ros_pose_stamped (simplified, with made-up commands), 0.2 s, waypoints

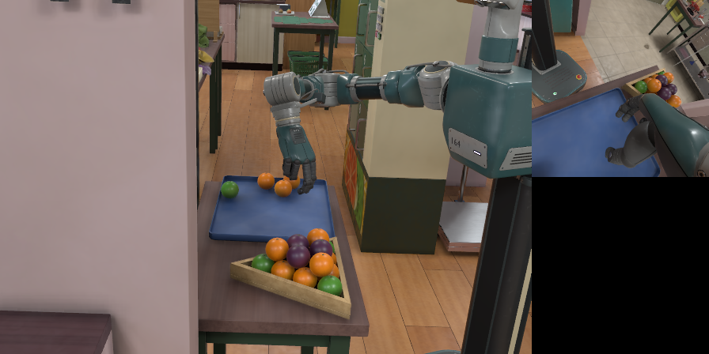R 436 -174 879, 3 -24 -97, -17 96 -24, 54, tips 15 12 125, 24 81 126, 7 81 126, -10 40 66, -22 39 60. Camera 973 1044 1419, -33 -87 -37, -94 34 3
pose: {position: {x: 0.4355, y: -0.1739, z: 0.8789}, orientation: {x: -0.086, y: 0.989, z: -0.121, w: 0.006}}
gripper: {position: 0.0544}
thumb: {thumb_x: 0.0151, thumb_y: 0.0119, thumb_z: 0.1246}
index: {index_x: 0.0242, index_y: 0.0814, index_z: 0.1257}
middle: {middle_x: 0.0066, middle_y: 0.0811, middle_z: 0.1256}
ring: {ring_x: -0.0100, ring_y: 0.0400, ring_z: 0.0661}
little: {little_x: -0.0216, little_y: 0.0391, little_z: 0.0595}

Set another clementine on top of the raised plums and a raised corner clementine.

pose: {position: {x: 0.4238, y: -0.2250, z: 0.8742}, orientation: {x: -0.087, y: 0.989, z: -0.116, w: 0.004}}
thumb: {thumb_x: 0.0152, thumb_y: 0.0120, thumb_z: 0.1246}
index: {index_x: 0.0242, index_y: 0.0808, index_z: 0.1257}
middle: {middle_x: 0.0065, middle_y: 0.0812, middle_z: 0.1256}
ring: {ring_x: -0.0100, ring_y: 0.0401, ring_z: 0.0659}
little: {little_x: -0.0211, little_y: 0.0392, little_z: 0.0591}
